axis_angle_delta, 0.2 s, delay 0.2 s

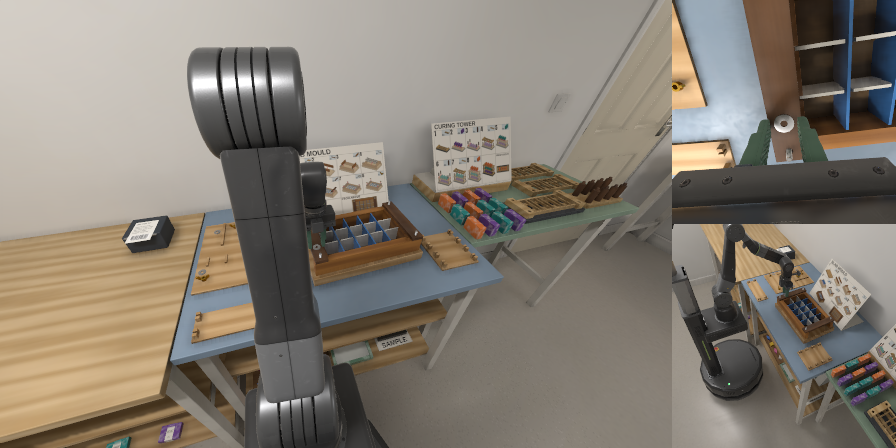R 468 -110 972, 0 0 -100, 0 -100 0, 30. Base. Camera -86 -23 1490, 76 -20 -62, -26 -97 0

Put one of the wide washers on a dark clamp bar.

position: 0.0 0.0 -0.8; rotation: -0.45 -0.89 -0.04 0.2; gripper: 2.7
base: 0.0 0.0 0.0
